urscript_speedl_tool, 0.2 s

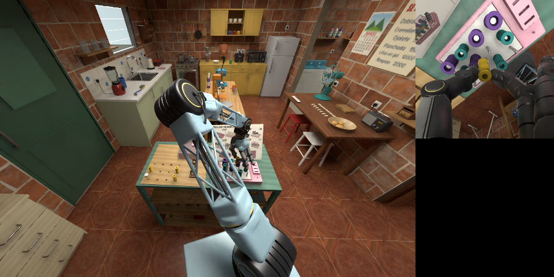R 206 718 638, 5 100 -6, 67 -8 -74, 16, tips 0 -21 175, 30 102 174, 0 19 177, -30 94 176. Base. Head -15 41. Camera 1766, 0 65 76, 100 0 0

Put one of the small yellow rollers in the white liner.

speedl(in_tool([0.054, 0.064, 0.032, 0.00, 0.01, -0.03]), a=5)
rq_move(252)
set_thumb([0.000, 0.000, 0.000])
set_index([0.000, 0.000, 0.000])
set_middle([0.000, 0.000, 0.000])
set_ring([0.000, 0.000, 0.000])
set_base([0.000, 0.000, 0.00])
set_head([0.00, 0.00])
